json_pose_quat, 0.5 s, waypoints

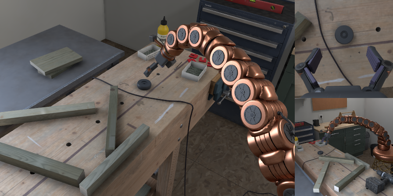R 798 197 117, 44 26 -86, 51 -86 0, 96. Camera -189 603 811, 73 -28 -62, -33 -94 5
{"arm": {"position": [0.798, 0.197, 0.117], "rotation": [0.070, -0.930, -0.254, -0.255], "gripper": 0.096}}

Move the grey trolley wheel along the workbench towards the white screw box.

{"arm": {"position": [0.792, 0.192, 0.126], "rotation": [0.069, -0.931, -0.255, -0.252]}}
